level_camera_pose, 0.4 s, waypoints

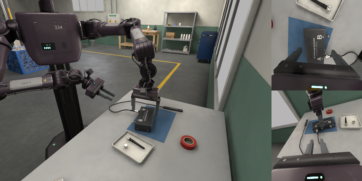R -122 358 652, 88 46 -15, -27 21 -94, 22. L 49 389 572, -2 100 0, -95 -2 31, 104. Camera 457, 1 44 90, 100 -1 0
R469590413588546485473521406022 L512597393498600500405498531104

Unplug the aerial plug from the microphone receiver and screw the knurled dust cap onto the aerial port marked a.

R480595411588546485473521406022 L506597399486599507439486578062
